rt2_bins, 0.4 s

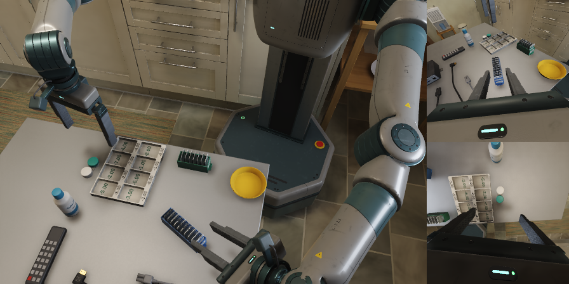R 647 -372 116, 0 0 -100, 0 -100 0, 128. L 763 19 96, -26 -80 -55, -95 31 -1, 46. Camera 983 144 797, -52 -25 -81, -43 90 -1

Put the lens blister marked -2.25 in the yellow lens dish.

0 128 128 128 128 128 128 0 129 127 127 127 129 130 163
